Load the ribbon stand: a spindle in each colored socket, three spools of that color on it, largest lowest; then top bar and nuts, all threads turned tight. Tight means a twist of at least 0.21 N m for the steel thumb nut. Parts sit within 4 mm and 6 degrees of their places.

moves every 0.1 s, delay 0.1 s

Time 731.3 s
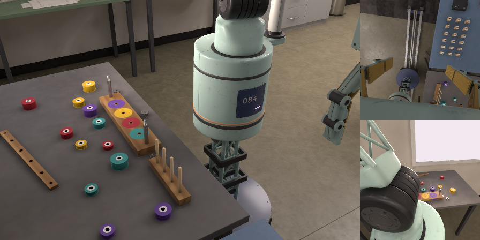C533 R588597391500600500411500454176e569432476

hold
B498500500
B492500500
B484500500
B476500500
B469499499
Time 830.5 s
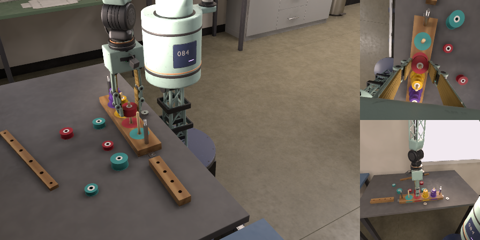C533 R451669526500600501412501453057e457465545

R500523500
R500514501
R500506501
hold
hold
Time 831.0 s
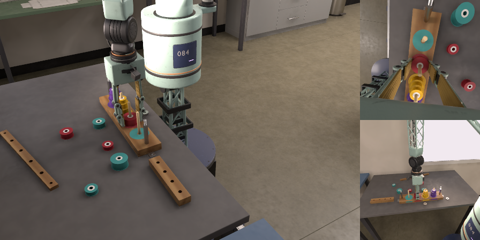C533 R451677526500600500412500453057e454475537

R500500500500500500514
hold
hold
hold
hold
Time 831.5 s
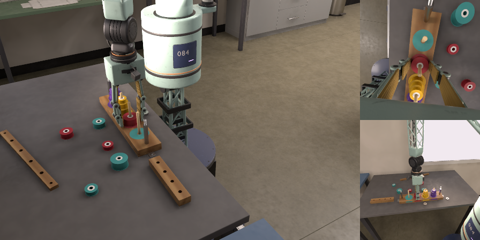C533 R451677526500600500412500453071e454475537

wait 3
R500489500500500500492
R500476500
R500461501
R499454500
R492455498
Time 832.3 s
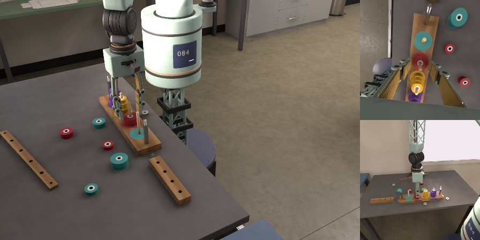C533 R451668527500600500412500453063e456467544

R482463496
R466481493
R453497492
R447510491
R448517491
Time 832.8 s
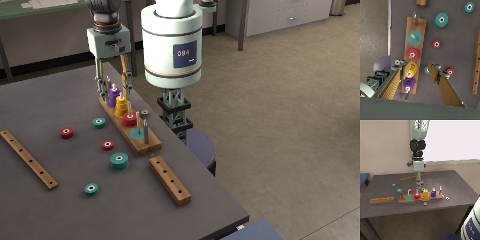C533 R438653524500600500412500453063e451456557

R450521491
R450525492
R451525492
R452525492
R454525492
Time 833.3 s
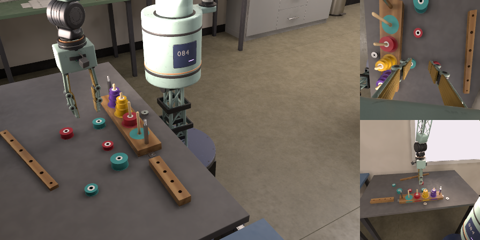C533 R411664520502600501412502453063e430469554

R458524493
R470521495
R483518498
R493511499
hold
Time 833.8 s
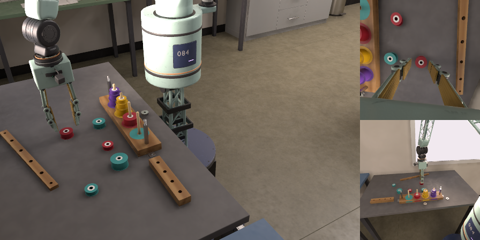C533 R392676517502600501412502453063e416482551

R500500500
hold
hold
hold
hold
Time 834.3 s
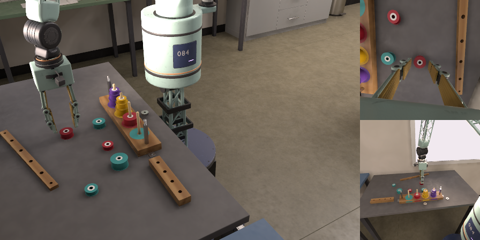C533 R392676516500600500412500453063e416482551

R500500501
hold
hold
hold
R500508500
R500516500
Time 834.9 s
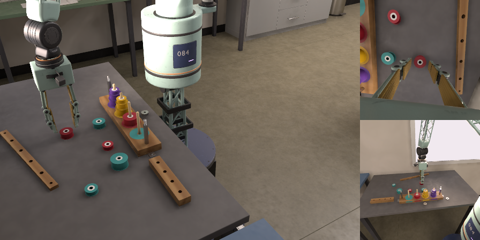C533 R392676517500600500412500453063e416482551

R500519499
R500516500
R500509500
R500504500
hold
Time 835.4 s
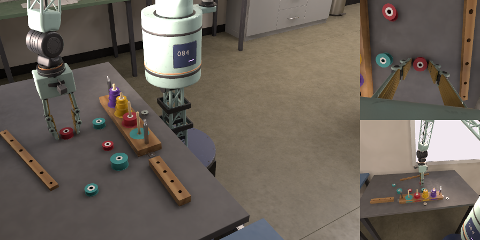C533 R392684517500600500412500453063e414488547

hold
hold
hold
R500500500500500500460
R500500500500500500460
R500500500500500500460
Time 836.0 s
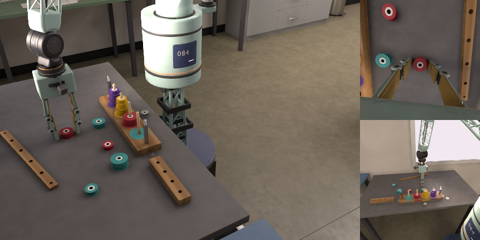C533 R392684517500600500412500453063e414488547

hold
R500500500500500500460
R500500500500500500490
R501495500500500500490
R502486500500500500490
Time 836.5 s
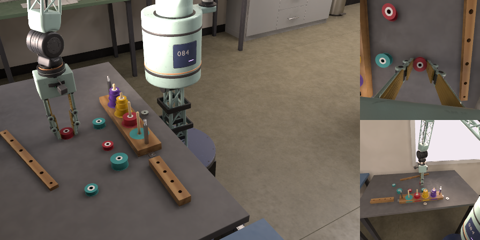C533 R392684517500600500412500453047e414488547

R511479502
R524476505
R536475506
R542475507
R543476507
